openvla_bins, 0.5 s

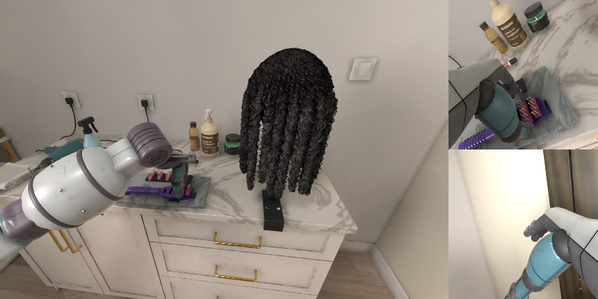R 582 -120 70, 20 14 97, 90 -41 -13, 119, tips 21 -14 152, 30 130 154, 6 130 155. L -148 128 662, 0 88 48, -5 48 -87, 32, tips 21 -22 153, 21 -94 155, 9 -54 93. Base. Head 6 29. Camera 483, 0 -88 -48

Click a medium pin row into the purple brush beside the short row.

128 128 128 128 128 128 255 128 128 128 128 128 128 128 128 128 128 128 128 128 128 128 44 128 124 128 129 135 128 128 128 128 128 128 128 128 128
